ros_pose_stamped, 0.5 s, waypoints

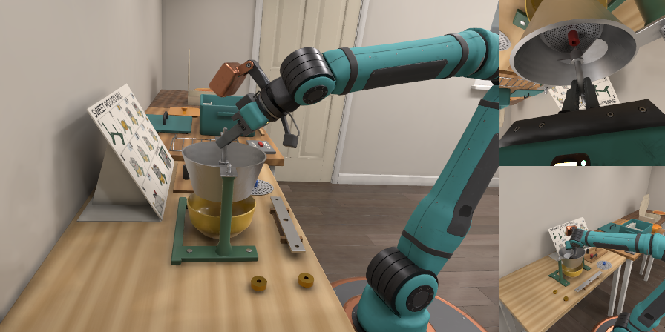R 546 -9 216, 64 -35 -69, 48 88 0, 11. Camera 575 724 425, -11 -93 -34, -99 9 8
pose: {position: {x: 0.5459, y: -0.0087, z: 0.2157}, orientation: {x: 0.225, y: 0.890, z: -0.097, w: 0.384}}
gripper: {position: 0.0110}

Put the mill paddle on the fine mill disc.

pose: {position: {x: 0.5457, y: -0.0091, z: 0.1943}, orientation: {x: 0.227, y: 0.890, z: -0.102, w: 0.382}}
gripper: {position: 0.0000}
